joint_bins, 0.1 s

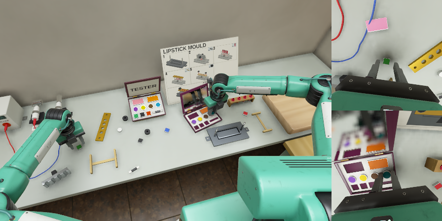R joints 96 35 -108 94 -86 74 -136, 623 -173 27, 0 0 -100, 23 -97 0, 23. L joints 101 66 -114 87 -85 76 -142, 597 507 37, 0 0 -100, 31 -95 0, 41. Torso joints 596. Base. Camera 56 218 886, 59 -15 -80, -25 -97 0

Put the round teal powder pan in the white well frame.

127 128 128 128 127 127 128 46 128 128 128 128 128 128 128 94 128 128 128 128
